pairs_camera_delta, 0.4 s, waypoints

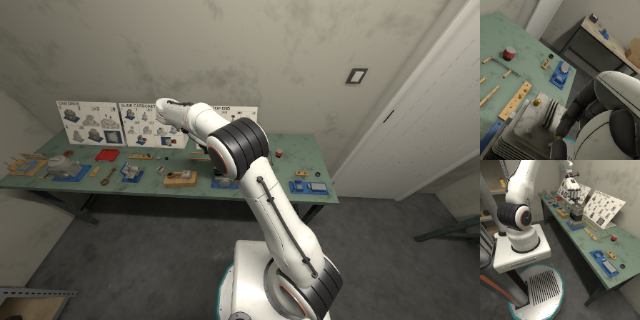R -116 -29 795, 6 65 75, 100 0 -9, 0, tips 25 52 154, 26 78 157, 9 63 91, -14 60 81, -31 59 74. Base. Head 3 49. Camera 1634, 0 -65 -76

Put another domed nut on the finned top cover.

position x=+0 y=+4 z=+4 rotation rx=-0.1 ry=-0.1 rz=+0.5 grip=+1 thumb thumb_x=+1 thumb_y=+3 thumb_z=-1 index index_x=+1 index_y=-4 index_z=-2 middle middle_x=+0 middle_y=-1 middle_z=+1 ring ring_x=+0 ring_y=+0 ring_z=+0 little little_x=+1 little_y=-1 little_z=+1 | base forward=+0 left=+0 turn_left=+0.0
